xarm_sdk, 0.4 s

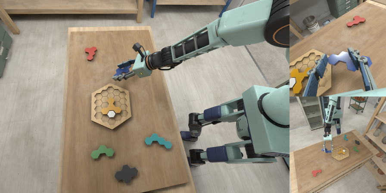R 685 -149 108, 74 -11 -67, -14 -99 0, 65. Base. Camera 584 288 719, -5 -47 -88, -99 -11 12
arm.set_servo_cartesian([685.1, -148.9, 107.8, 179.8, -48.0, -7.9])
arm.set_gripper_position(400)
base.move(0.0, 0.0, 0.0)

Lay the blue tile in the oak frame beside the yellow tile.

arm.set_servo_cartesian([714.5, -53.5, 106.1, 180.1, -48.1, 2.9])
arm.set_gripper_position(340)
